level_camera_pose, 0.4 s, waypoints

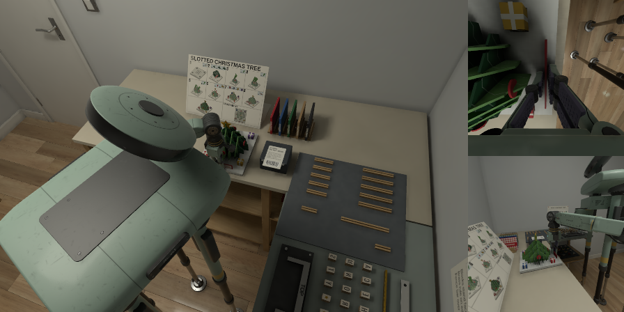R -156 1059 827, 0 100 0, -33 0 -95, 8. Base. Camera 1097, -7 77 63, 100 9 0
R461765457500600500467500405008 B500500500

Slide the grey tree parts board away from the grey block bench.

R462753456500600500468500405028
